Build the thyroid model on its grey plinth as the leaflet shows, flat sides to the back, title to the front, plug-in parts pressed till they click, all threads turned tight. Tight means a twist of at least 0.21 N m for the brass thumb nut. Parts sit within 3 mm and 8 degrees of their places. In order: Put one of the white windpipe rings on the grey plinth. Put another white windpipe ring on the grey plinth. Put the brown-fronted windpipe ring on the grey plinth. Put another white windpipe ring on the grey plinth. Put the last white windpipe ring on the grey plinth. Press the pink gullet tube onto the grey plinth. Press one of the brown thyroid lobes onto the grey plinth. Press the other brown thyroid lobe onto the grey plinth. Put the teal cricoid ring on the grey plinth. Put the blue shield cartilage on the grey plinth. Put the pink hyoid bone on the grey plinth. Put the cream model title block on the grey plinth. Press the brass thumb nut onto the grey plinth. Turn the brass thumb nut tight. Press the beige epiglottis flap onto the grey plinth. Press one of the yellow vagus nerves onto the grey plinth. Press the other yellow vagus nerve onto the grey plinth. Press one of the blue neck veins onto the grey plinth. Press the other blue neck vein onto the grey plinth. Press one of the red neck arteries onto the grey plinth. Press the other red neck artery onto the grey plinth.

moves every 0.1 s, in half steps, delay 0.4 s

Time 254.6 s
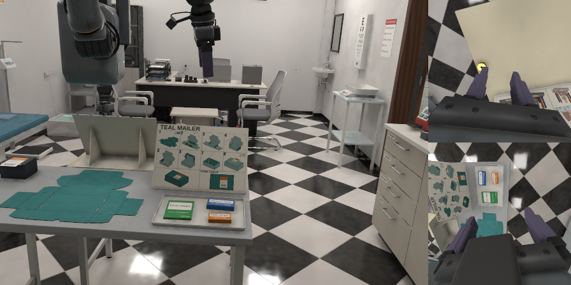C516 R496525530510597520513519403094e420455481 L347635785501600497590498456044e380504754

L479540496503512500500
L496530499
L500516500
hold
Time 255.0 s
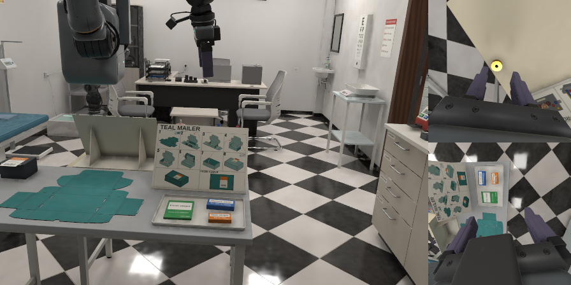C516 R495525530510597520513519403094e420455481 L331650780500600499572499431044e377526751

hold
hold
L500516500
L500532500
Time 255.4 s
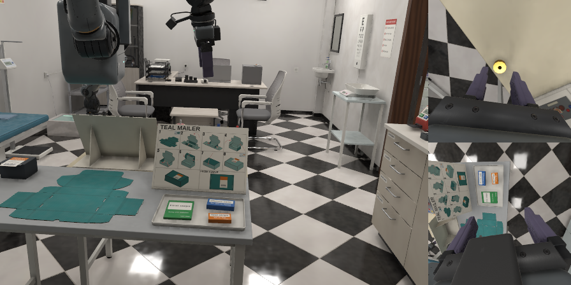C516 R496525530510597520513519403094e420455481 L330655779500600500569500428044e373534748

L500540497500500503500
L500542500
L501534501
L499522499500500500460
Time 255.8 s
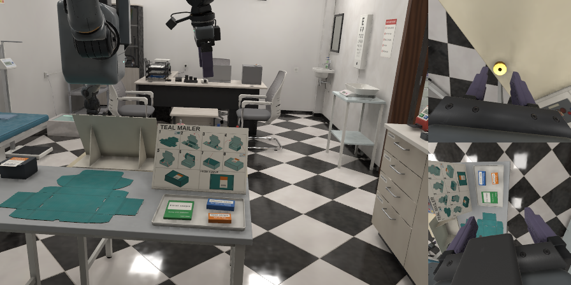C516 R496525530510597520513519403094e420455481 L330657779500600500570500428044e373535747

L501510501501500499460
L500504500500500500460
L499500501
L500500500500500500470
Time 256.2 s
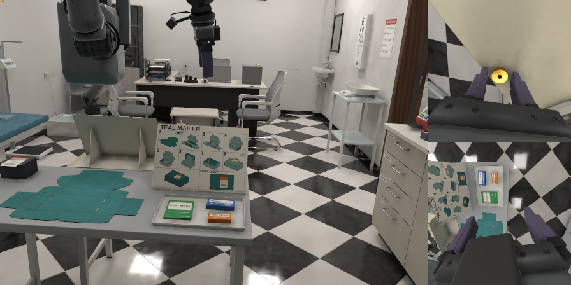C516 R496525530510597520513519403094e420455481 L330665779499600500570500428044e370543743

hold
L500496500
L501480501500498500500
L510460501500492500500
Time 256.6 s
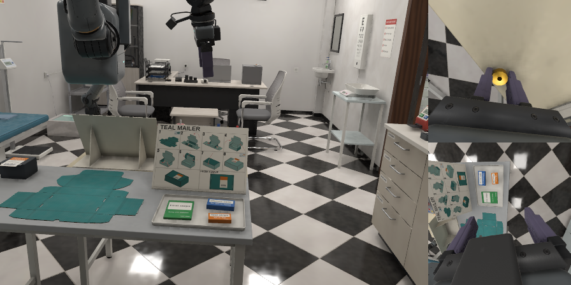C516 R496525530510597520513519403094e420455481 L330666779499600500569500428029e369545741

L538450504500476500500
L568448499500460500500
L588452493500448500500
L595456492500442500500
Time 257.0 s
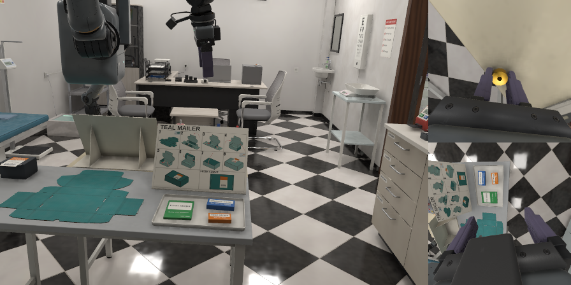C516 R496525530510597520513519403094e420455481 L330663779499600500571501429029e370543743

L595458492497436500500
L590462493497434500500
L583466495500434500500
L581468495500434500500
